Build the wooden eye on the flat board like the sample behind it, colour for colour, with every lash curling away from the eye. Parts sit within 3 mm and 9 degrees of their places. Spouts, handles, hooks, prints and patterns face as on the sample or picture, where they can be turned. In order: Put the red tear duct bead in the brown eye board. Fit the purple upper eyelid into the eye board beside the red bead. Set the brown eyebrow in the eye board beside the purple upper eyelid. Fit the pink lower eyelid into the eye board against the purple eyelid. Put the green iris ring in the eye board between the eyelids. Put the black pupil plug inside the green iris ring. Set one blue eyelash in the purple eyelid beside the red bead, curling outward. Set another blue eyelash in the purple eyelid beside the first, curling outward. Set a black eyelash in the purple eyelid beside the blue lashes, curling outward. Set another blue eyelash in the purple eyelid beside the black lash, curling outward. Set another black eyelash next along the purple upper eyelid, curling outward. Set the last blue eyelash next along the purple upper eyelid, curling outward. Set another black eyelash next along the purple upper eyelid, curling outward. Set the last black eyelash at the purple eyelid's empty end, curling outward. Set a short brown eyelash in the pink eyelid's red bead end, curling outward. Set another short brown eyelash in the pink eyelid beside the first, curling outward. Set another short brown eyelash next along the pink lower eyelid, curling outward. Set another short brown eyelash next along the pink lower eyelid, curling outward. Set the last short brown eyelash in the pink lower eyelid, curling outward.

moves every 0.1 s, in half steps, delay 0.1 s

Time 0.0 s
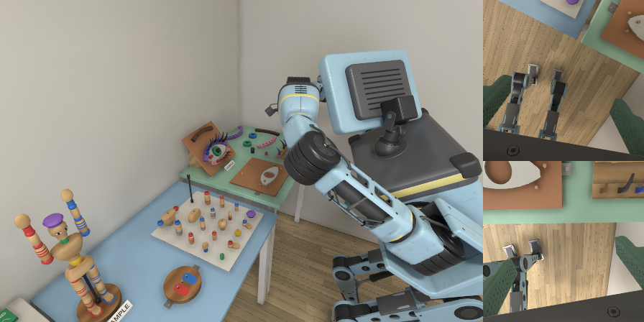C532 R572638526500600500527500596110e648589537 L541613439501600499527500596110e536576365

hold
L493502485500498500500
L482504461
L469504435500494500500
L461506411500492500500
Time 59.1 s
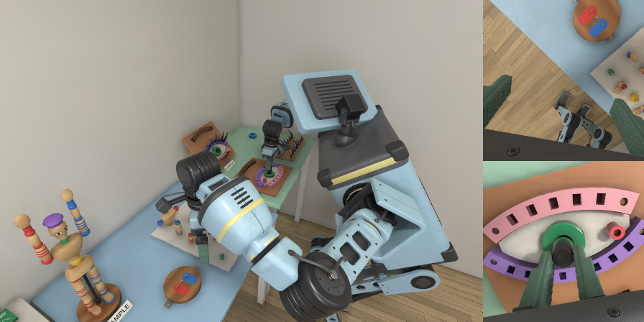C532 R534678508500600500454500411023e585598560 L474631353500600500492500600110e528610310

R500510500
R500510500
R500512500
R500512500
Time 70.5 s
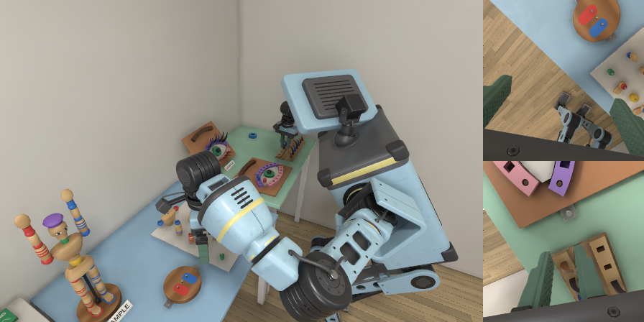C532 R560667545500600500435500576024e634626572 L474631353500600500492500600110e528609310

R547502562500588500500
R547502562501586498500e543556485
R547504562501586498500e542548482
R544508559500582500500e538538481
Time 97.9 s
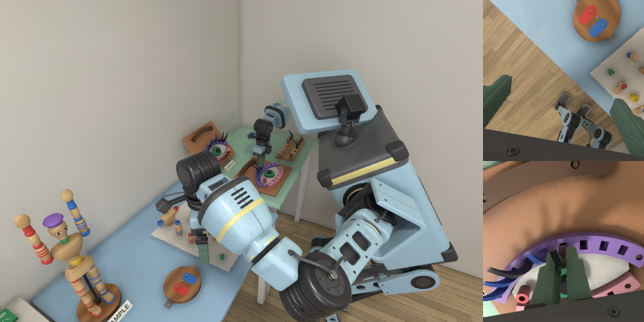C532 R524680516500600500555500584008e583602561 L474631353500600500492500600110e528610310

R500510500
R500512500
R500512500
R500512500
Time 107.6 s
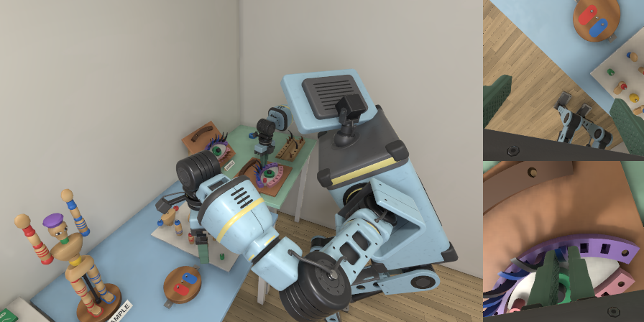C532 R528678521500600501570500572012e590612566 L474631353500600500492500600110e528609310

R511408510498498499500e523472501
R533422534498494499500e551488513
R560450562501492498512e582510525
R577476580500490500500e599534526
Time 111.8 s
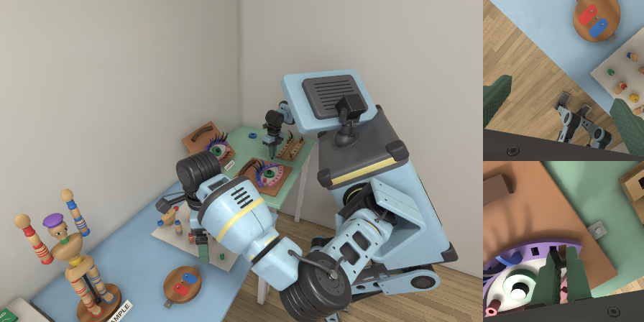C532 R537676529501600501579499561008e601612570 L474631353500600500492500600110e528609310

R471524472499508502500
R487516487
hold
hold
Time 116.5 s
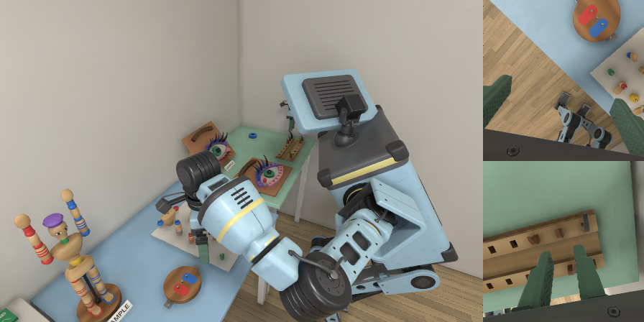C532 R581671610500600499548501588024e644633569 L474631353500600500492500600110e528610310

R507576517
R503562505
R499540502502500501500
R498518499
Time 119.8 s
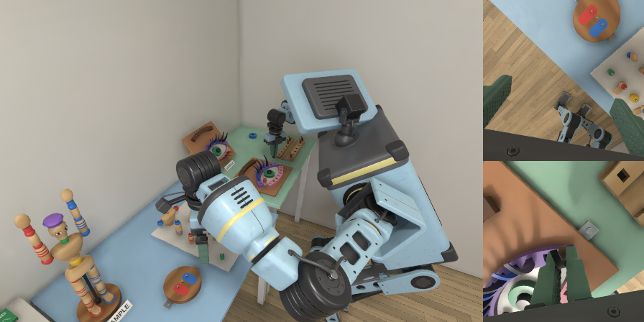C532 R540676532501600501589499545008e606612571 L474631353500600500492500600110e528609310

R486524472500506500500e468498494
R495512490
hold
hold
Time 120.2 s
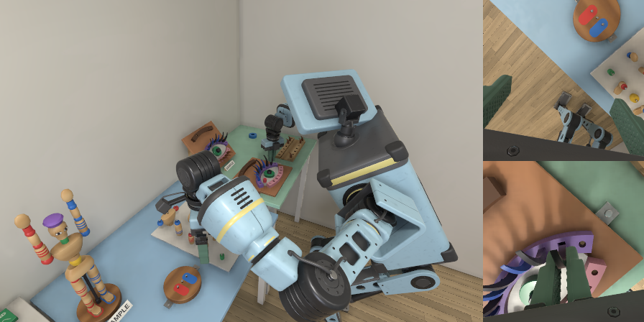C532 R539679528501600501591499542008e602612570 L474631353500600500492500600110e528610310

hold
R497502501
R497504501
R497506501
R499508502
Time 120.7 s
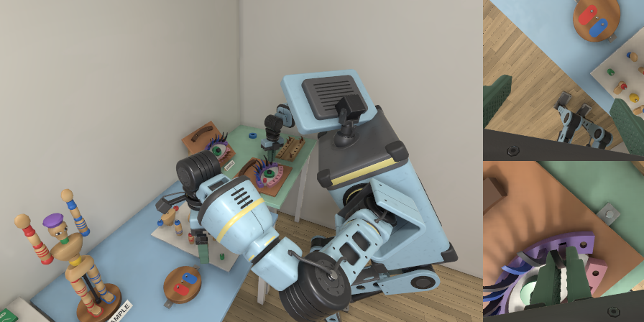C532 R538680528501600500591499542008e602612570 L474631353500600500492500600110e528610310

R500510500
R500512500
R500512500
R500512500
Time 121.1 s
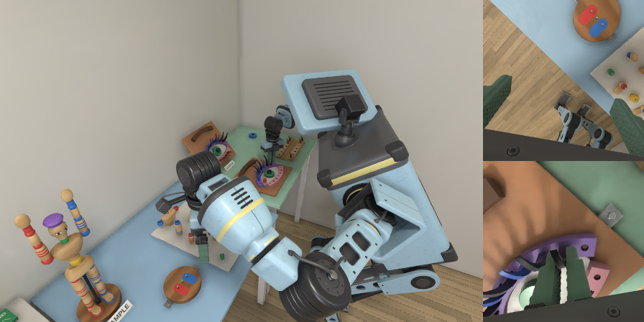C532 R538682528501600501591499542008e601613570 L474631353500600500492500600110e528610310

R500514500
R500514500
R500514500
R500514500
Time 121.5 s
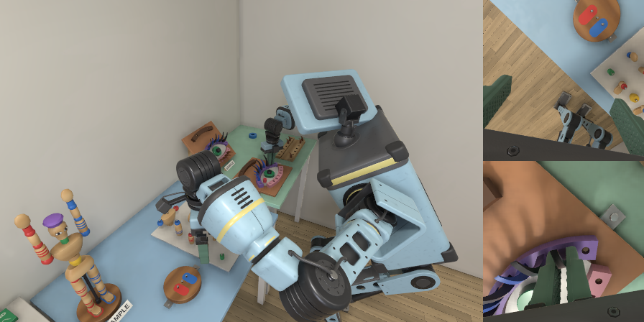C532 R538684528500600501591499542008e601613570 L474631353500600500492500600110e528610310

R500500500
hold
hold
hold
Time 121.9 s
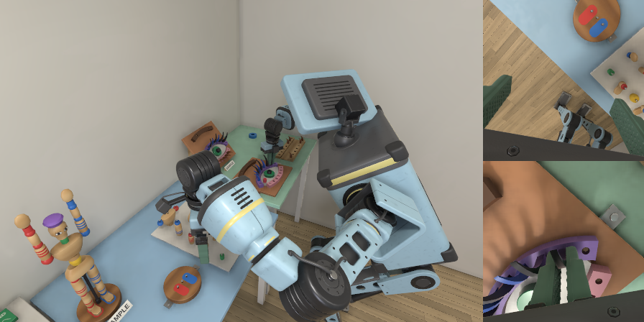C532 R538684528501600501591499542008e601613570 L474631353500600500492500600110e528610310

hold
hold
R500500500500500500510
R500500500500500500504
R500494500
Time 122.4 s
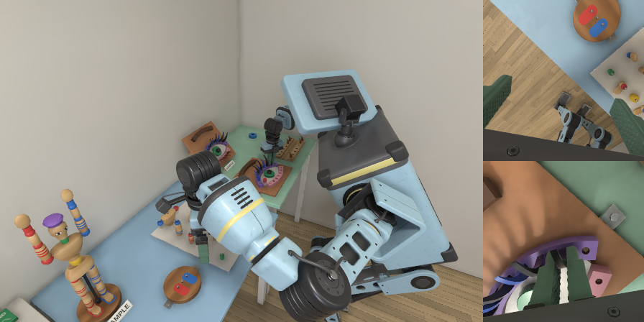C532 R538684528501600501591499542018e601613570 L474631353500600500492500600110e528610310

R500472500
R500446500
R503426503500498500500
R513420511498492499500
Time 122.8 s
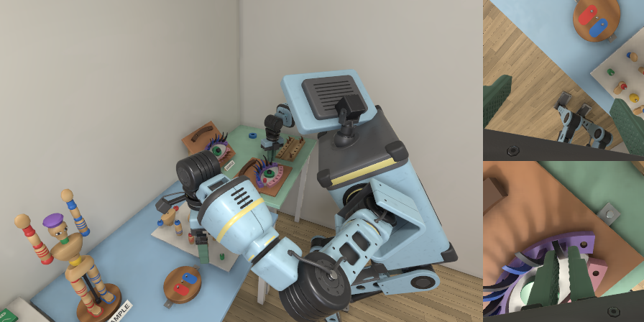C532 R538675529501600501591499542012e603610570 L474631353500600500492500600110e528610310

R537440527498478499500
R561468545500464500512
R579498560500454500500
R588524565501450498500
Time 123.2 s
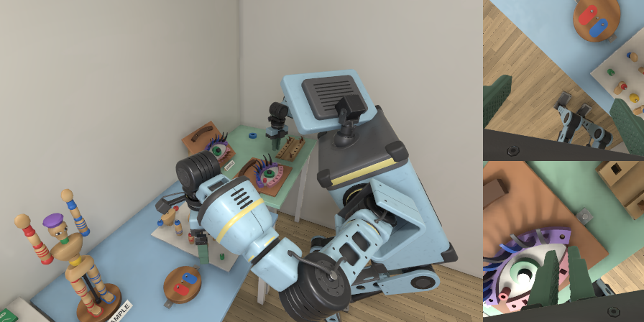C532 R548664536500600500580500560019e620615572 L474631353500600500492500600110e528610310

R588542565503450499500
R581556561503452499500
R562570548501462498500
R541576530501476498500e556542483
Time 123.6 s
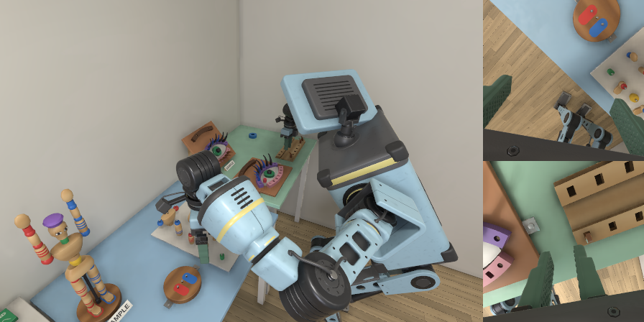C532 R564672548500600500556500583024e637629571 L474631353500600500492500600110e528610310

R518564515500488500500e531516489
R505544504
R500522500
R500508500
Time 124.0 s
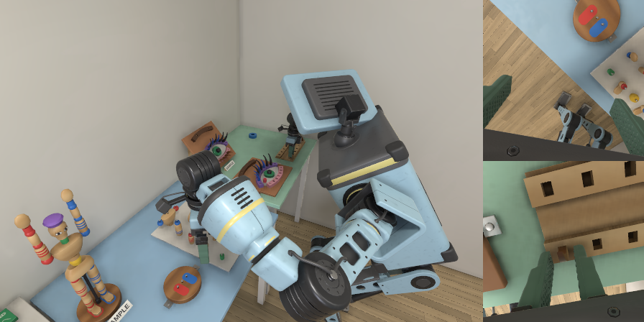C532 R570687552500600500546500589024e645635568 L474631353500600500492500600110e528610310

hold
hold
R500498500501500498476
hold
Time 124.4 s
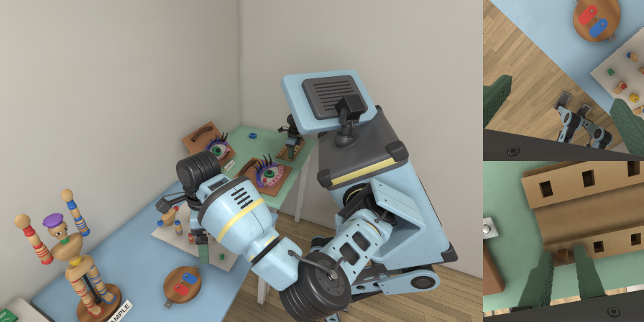C532 R570687552501600500547500589022e645635568 L474631353500600500492500600110e528610310

hold
hold
R500494500
R498474499499498502500
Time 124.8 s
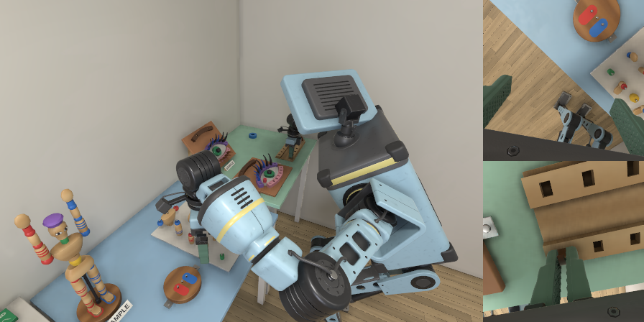C532 R570686552501600500547499589008e645635568 L474631353500600500492500600110e528610310

R496452494499492502500
R490442480500474500500
R480446464501452498500
R473464449501432498500
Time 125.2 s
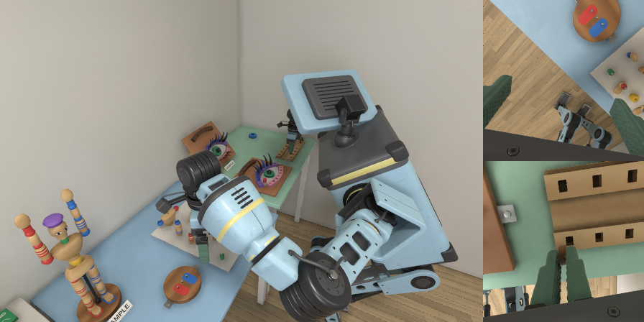C532 R568675548500600500528500596008e640632570 L474631353500600500492500600110e528610310

R470480439500420500500
R466492436500416500500
R466500436500414500500
R466504436500414500500
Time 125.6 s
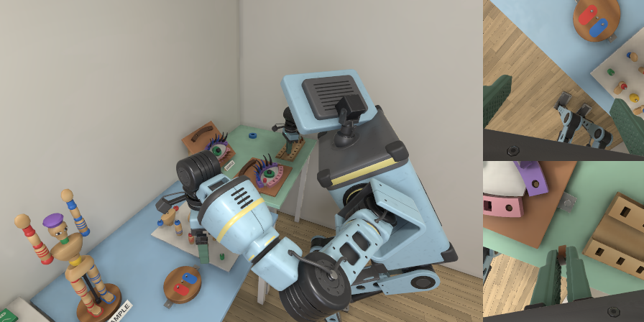C532 R560673534500600501465499594008e627622572 L474631353500600500492500600110e528610310

R466504436498414499500e430460500
R466502436498414499500e424462494
R466502436500416500500e425464492
R466502436499416502500e423468485
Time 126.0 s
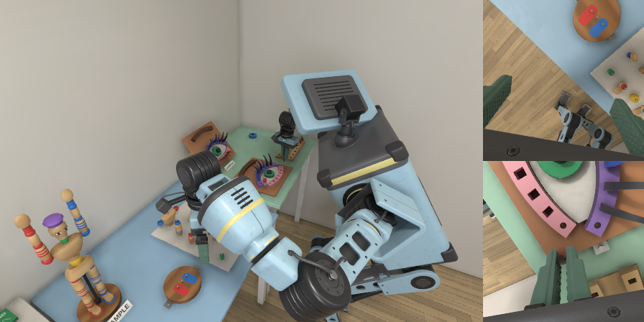C532 R553673520500600501415500553008e610612571 L474631353500600500492500600110e528610310

R466502436500414500500e422472482
R466502436500414500500
R466502436500414500500
R466502436500416500500
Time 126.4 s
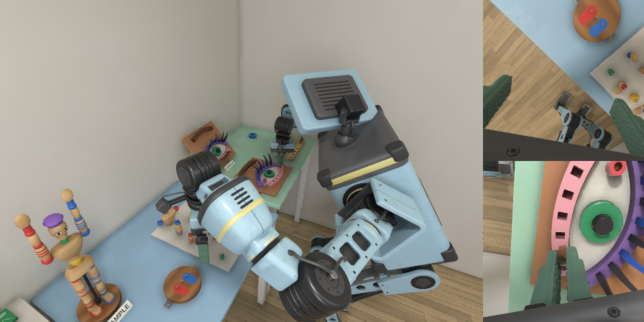C532 R546674506500600501400500490008e592606566 L474631353500600500492500600110e528610310

R468504439500416500500e427492467
R468510443498422499500
R473516449498432499500
R480522464499452502500
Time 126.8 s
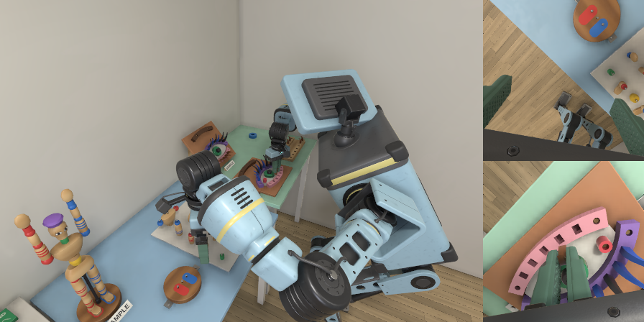C532 R539676493501600500423500437008e577605558 L474631353500600500492500600110e528610310

R490524480499472502500
R496514492500488500500
hold
R500500500
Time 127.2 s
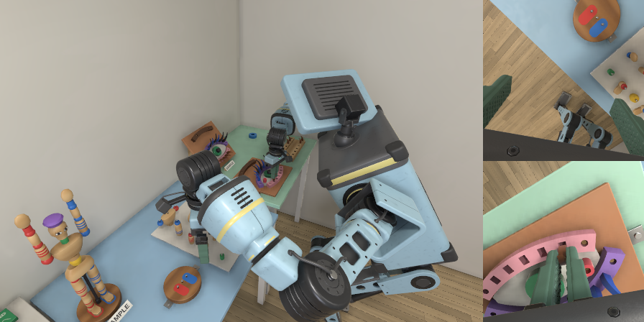C532 R538679491500600500431500427008e574605556 L474631353500600500492500600110e528610310

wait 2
R502504501
R502508501
R502510501
R500510500
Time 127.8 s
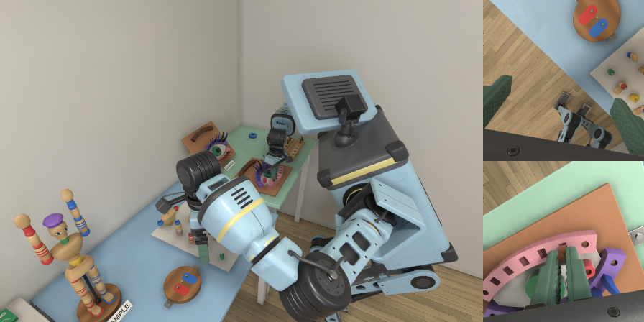C532 R538680491500600500431500427008e573606556 L474631353500600500492500600110e528610310

R500510500
R500510500
R500512500
R500514500
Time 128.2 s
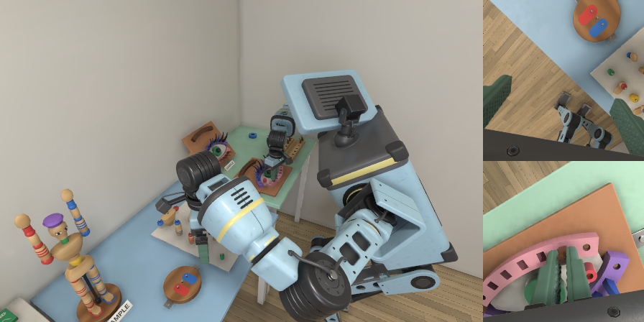C532 R538682491500600500431500427008e573607556 L474631353500600500492500600110e528610310

R500514500
R500514500
R500512500
R500500500
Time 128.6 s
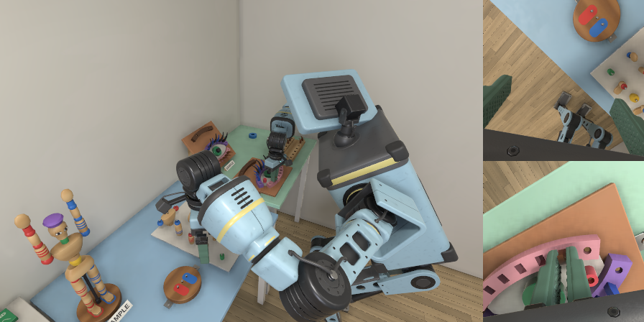C532 R538684491500600500431500427008e572607556 L474631353500600500492500600110e528610310

hold
hold
hold
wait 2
R500500500500500500510
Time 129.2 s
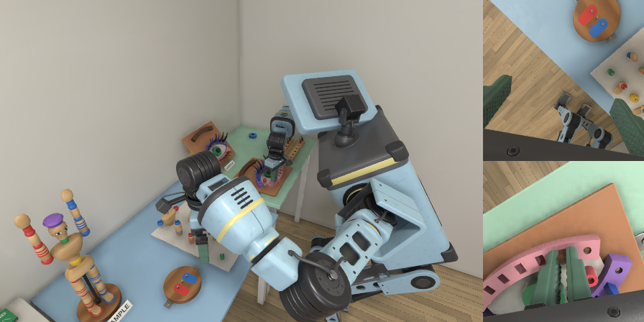C532 R538684491500600500431500427008e572607556 L474631353500600500492500600110e528610310

R500500500500500500504
R502490501
R502464501
R501438504500502500500
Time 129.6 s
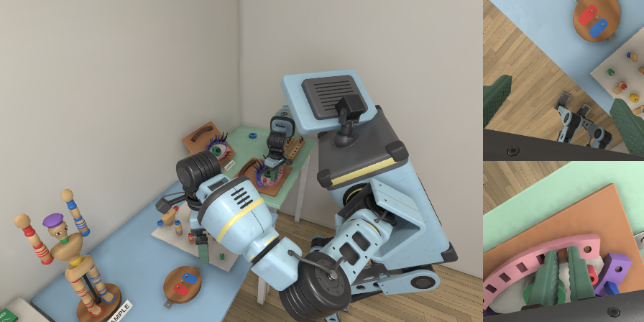C532 R538680491500600500431500427012e574605556 L474631353500600500492500600110e528610310

R504422514500510500500
R512426533500526500500e550478521
R524446569500552500500e579498541
R531470597500574500512e601514550
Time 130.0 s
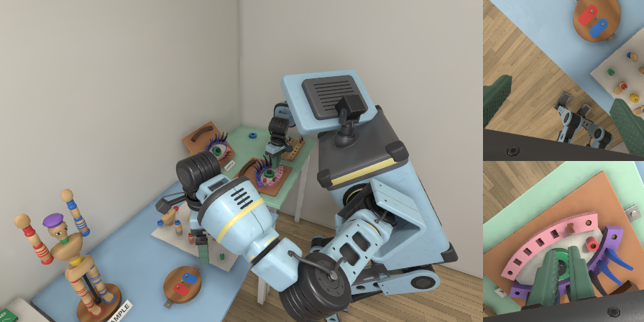C532 R541666499500600500417500444012e585601561 L474631353500600500492500600110e528610310

R536490609498586499500e610532549
R539502612500588500500e614546544
R541508612500588500500e611554533
R539512612500588500500
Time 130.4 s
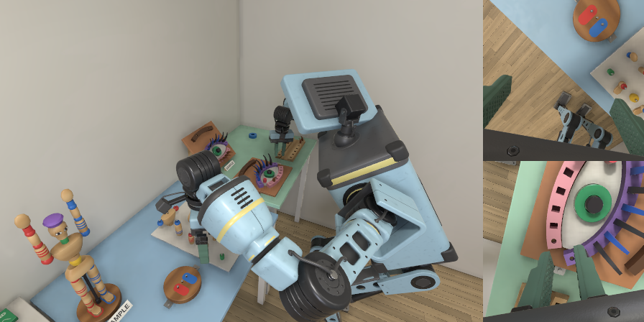C532 R549665523499600499400499506024e610610571 L474631353500600500492500600110e528610310

R538512614501590498500
R538510614501590498500
R538510614503588499500
R538512616503588499500
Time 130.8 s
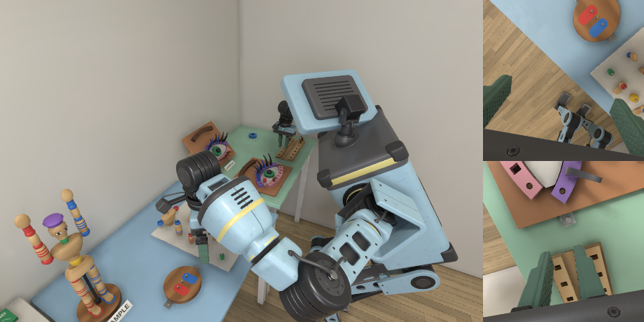C532 R557667548499600499426500567024e630623572 L474631353500600500492500600110e528610310

R538512616503590499500
R538512614501590498500
R538512614500590500500
R538516614502588501500e530520491
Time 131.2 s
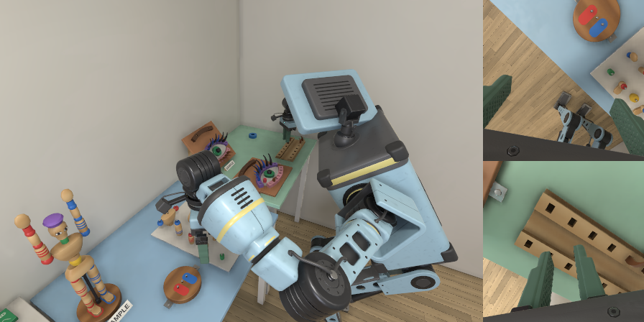C532 R565669572500600499485501599024e641633570 L474631353500600500492500600110e528610310

R537524611503586499500
R532540599503578499500
R523558577503558499500
R515566549503536499500
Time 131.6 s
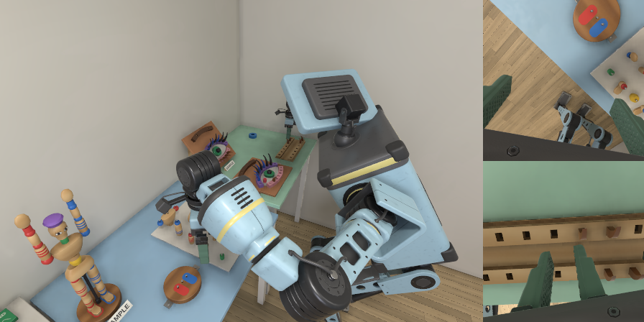C532 R572678593500600499540501592024e644635568 L474631353500600500492500600110e528610310

R505558523503516499500
R500542506
R499520502
hold
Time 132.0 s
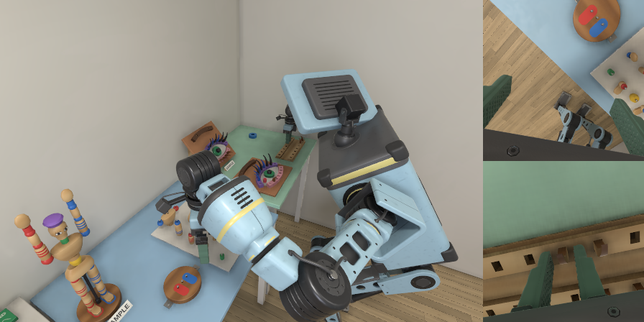C532 R573687596501600500547500588024e645636568 L474631353500600500492500600110e528610310

R500500500
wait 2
R498498499499500502500
R498498499499500502476
hold
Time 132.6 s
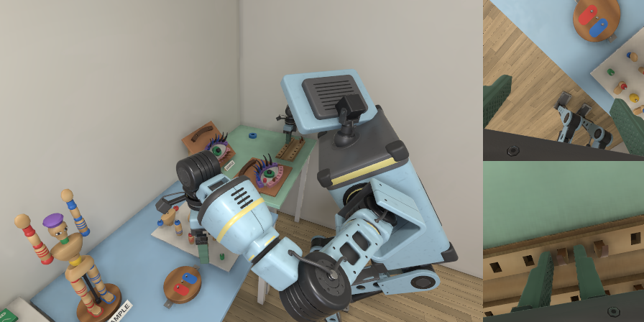C532 R573687596500600500547500588024e645636568 L474631353500600500492500600110e528610310

hold
hold
R500490500
R500464500
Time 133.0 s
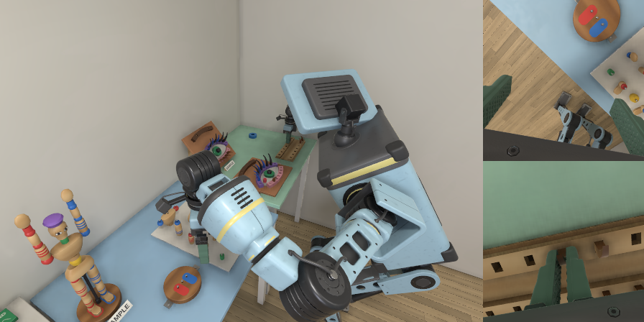C532 R573687596500600500547500589008e645636568 L474631353500600500492500600110e528610310

R497442489501490498500
R489436463501468498500
R479446436500444500500
R473466415500426500500
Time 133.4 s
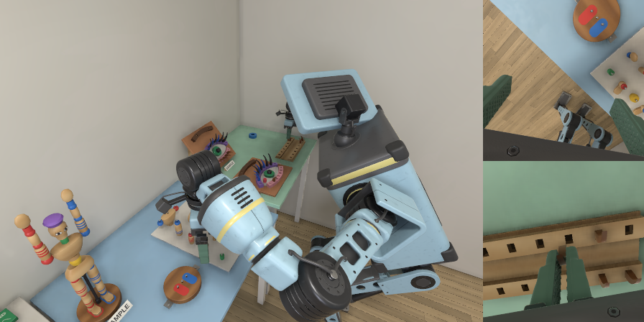C532 R571675590500600501531499595008e644635569 L474631353500600500492500600110e528610310

R469484403501416498500
R466496398501412498500
R467502396498410499500
R467504396498410499500
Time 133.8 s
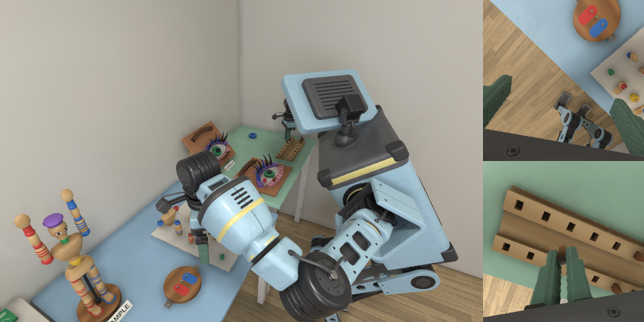C532 R565671572500600502476498597008e641632570 L474631353500600500492500600110e528610310

R467504396497410501500
R467504396498410499500
R465504396500410500500e436454510
R465504396500410500500e427454505
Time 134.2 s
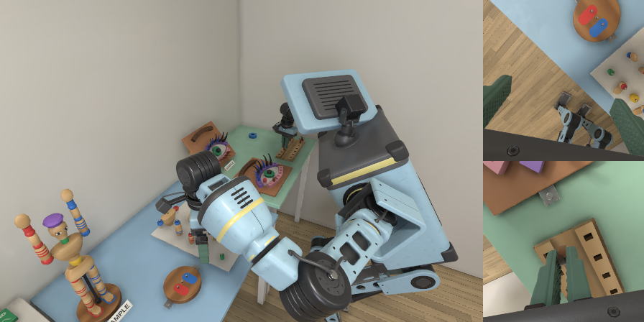C532 R558672546500600501415499552008e628622572 L474631353500600500492500600110e528610310

R467504396498412499500e417450498
R465502396497412501500e408448491
R465504396497410501500e402452484
R465506396498410499500e392456475
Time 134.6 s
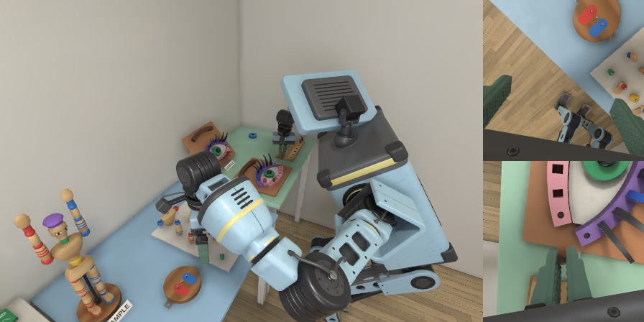C532 R551673523500600501401500487008e608611571 L474631353500600500492500600110e528610310

R466508398500412500500e392464469
R469512403499418502500
R472518419498432499500
R480524445498452499500
